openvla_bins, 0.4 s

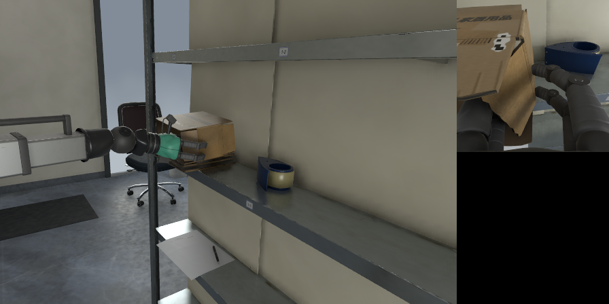R -82 -8 933, 82 10 56, 52 28 -81, 0, tips 18 -10 144, 18 5 143, -18 8 144, -18 -6 143. Camera 1242, 4 -97 -25

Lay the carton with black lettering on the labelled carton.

127 115 189 125 127 129 0 128 128 128 128 128 128 128 128 128 128 128 128
